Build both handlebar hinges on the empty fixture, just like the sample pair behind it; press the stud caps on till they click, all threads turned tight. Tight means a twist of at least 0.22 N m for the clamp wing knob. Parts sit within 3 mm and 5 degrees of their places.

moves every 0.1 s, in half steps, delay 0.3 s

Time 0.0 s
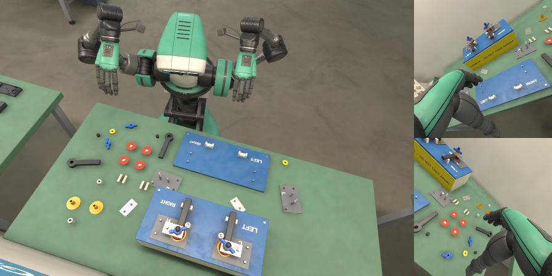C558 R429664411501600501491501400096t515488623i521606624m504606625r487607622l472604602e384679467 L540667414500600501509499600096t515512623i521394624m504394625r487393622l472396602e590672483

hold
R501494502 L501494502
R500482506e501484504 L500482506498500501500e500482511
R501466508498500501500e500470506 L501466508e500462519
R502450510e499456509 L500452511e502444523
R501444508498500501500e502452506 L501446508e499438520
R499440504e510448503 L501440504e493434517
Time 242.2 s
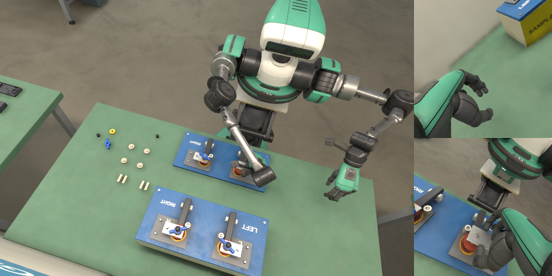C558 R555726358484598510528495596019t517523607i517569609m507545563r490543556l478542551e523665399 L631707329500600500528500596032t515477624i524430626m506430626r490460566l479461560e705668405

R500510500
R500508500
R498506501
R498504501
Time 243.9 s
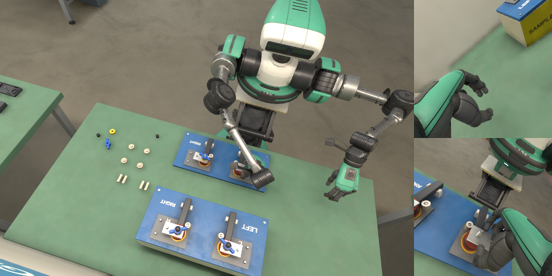C558 R556731358484598509529496596019t517523607i517569609m507545563r490543556l478542551e523667399 L631707329500600500528500596032t515477624i524430626m506430626r490460566l479461560e705668405

R501508502
R500508500
R500506500
R500506500
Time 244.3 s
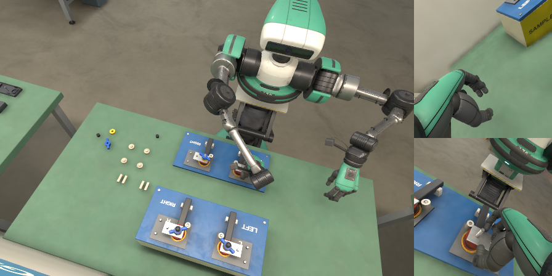C558 R556733358484598509529496596019t517523607i517569609m507545563r490543556l478542551e523668399 L631707329500600500528500596032t515477624i524430626m506430626r490460566l479461560e705668405

hold
R501502502
hold
Rt500509497
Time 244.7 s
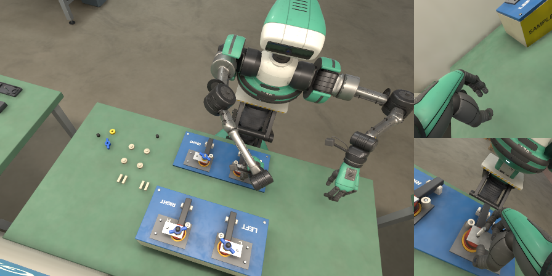C558 R556734358484598509529496596019t517523607i518569608m507545563r490543556l478542551e523668399 L631707329500600500528500596032t515477624i524430626m506430626r490460566l479461560e705668405

hold
Rt500504499i501493498
R500500500t500501500i500500501
Rt500499500i500501500
R498498501t500498500i500502500
R498496501t500497500i500503500
R500492500t499496500i499506500m500499502r500499502l500500501
R501480502t499495500i499507499m500499506r500498503l501498503
R501460502i499505499m500498507r500498507l501498505
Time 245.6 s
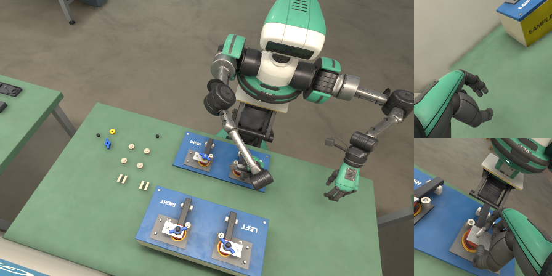C558 R556734358484598509529496596021t517522607i518570609m507545563r490543556l478542551e523668399 L631707329500600500528500596032t515477624i524430626m506430626r490460566l479461560e705668405

R500460500m500499507r500500504l500499503
R500478500m500500505r500500502l500500502
R500494500r500500502l500500502
Rm500501502
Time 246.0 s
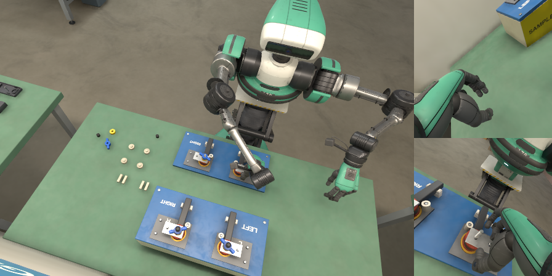C558 R556728358484598509529496596029t516516607i516578608m507543569r490541561l479540555e522665400 L631707329500600500528500596032t515477624i524430626m506430626r490460566l479461560e705668405

Rr500500502l500500502
Rt500500501i500501502m500500502
Rt502496508i500506510m499501512
Rt502487515i502517516m498509532
